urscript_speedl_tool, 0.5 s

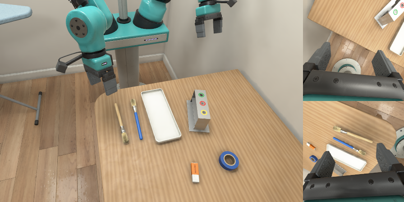R -142 436 411, 12 95 -29, -67 29 68, 94. L 269 402 707, 23 84 -49, -83 -9 -55, 94. Camera 1390, 4 78 62, 100 -5 0

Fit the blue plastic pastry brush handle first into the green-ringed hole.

speedl(in_tool([-0.055, -0.019, 0.041, -0.01, 0.01, 0.73]), a=5) # right
rq_move(0) # right
speedl(in_tool([0.000, 0.000, 0.000, 0.00, 0.00, 0.00]), a=5) # left
rq_move(0) # left
